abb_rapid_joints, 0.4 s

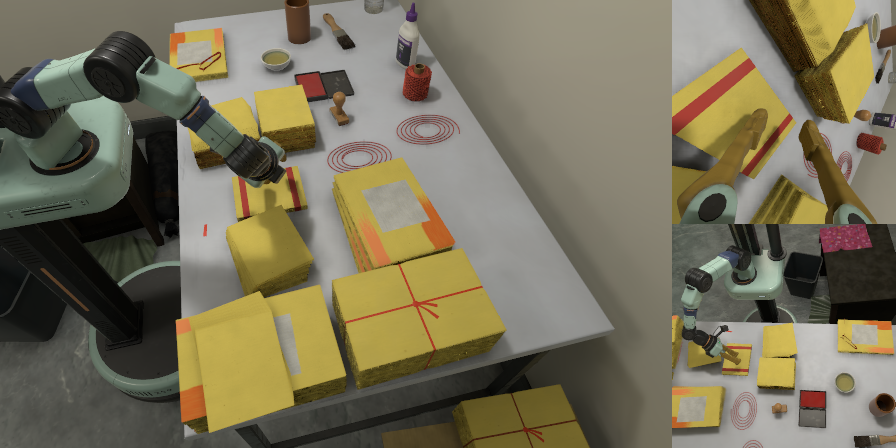R joints 26 57 83 -133 -59 -8, 415 -16 72, 17 62 -77, 72 45 53, 42. Torso joints 627. Camera 404 -657 717, 13 58 -80, 97 -23 0
MoveAbsJ [26.0,57.5,82.6,-132.7,-59.3,-7.9], vmax, fine, tool0;
g_MoveTo 41.5;
Set_torso [626.7];

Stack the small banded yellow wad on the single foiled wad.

MoveAbsJ [26.4,61.7,85.0,-129.7,-55.1,-13.9], vmax, fine, tool0;
